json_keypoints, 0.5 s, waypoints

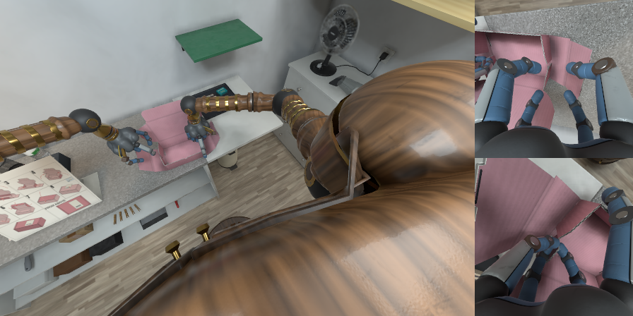R 679 -123 51, 4 0 -100, 25 97 1, 0, tips 0 3 172, 116 -1 177, -3 20 178, -14 1 180. L 684 167 152, 3 -23 -97, -67 72 -19, 71, tips 0 45 179, 45 0 179, 1 -46 179, -45 0 179. Base. Camera 95 -32 849, 40 -24 -88, -51 -86 0
{"right": {"points": [674.2, -123.0, 171.1, 676.2, -132.7, 51.1, 681.3, -113.4, 51.3], "thumb": [0.0, 2.6, 172.3], "index": [115.6, -1.1, 176.5], "middle": [-2.6, 19.7, 177.6], "ring": [-13.7, 1.0, 180.1]}, "left": {"points": [680.6, 194.5, 268.3, 653.6, 199.8, 142.9, 714.3, 134.1, 160.1], "thumb": [0.0, 45.0, 179.2], "index": [45.3, -0.1, 178.9], "middle": [0.6, -45.6, 179.3], "ring": [-45.2, -0.2, 179.1]}, "base": [0.0, 0.0, 0.000]}

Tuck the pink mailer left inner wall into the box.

{"right": {"points": [674.2, -122.3, 169.9, 676.1, -132.3, 49.9, 681.2, -113.0, 50.1], "thumb": [-1.0, 11.5, 165.4], "index": [109.1, -2.3, 179.0], "middle": [-1.9, 4.7, 169.6], "ring": [-2.0, -0.3, 174.1]}, "left": {"points": [691.4, 312.7, 234.5, 665.5, 302.8, 109.1, 723.5, 237.7, 135.4], "thumb": [0.0, 45.5, 179.1], "index": [45.7, -0.6, 179.0], "middle": [0.6, -45.8, 179.2], "ring": [-45.1, -0.3, 179.2]}, "base": [-0.1, -0.1, 0.000]}
